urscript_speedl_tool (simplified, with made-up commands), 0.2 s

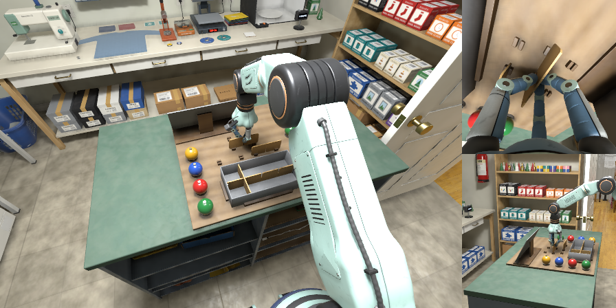R 51 613 606, 0 100 0, -31 1 95, 2, tips 0 -11 147, 7 5 147, -7 5 146. Base. Camera 1536, 0 76 65, 100 0 0

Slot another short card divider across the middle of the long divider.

speedl(in_tool([0.000, -0.002, -0.129, 0.00, 0.00, 0.00]), a=5)
rq_move(255)
set_thumb([0.000, 0.012, -0.008])
set_index([-0.022, -0.015, -0.013])
set_middle([0.013, -0.009, -0.011])
set_base([0.000, 0.000, 0.00])
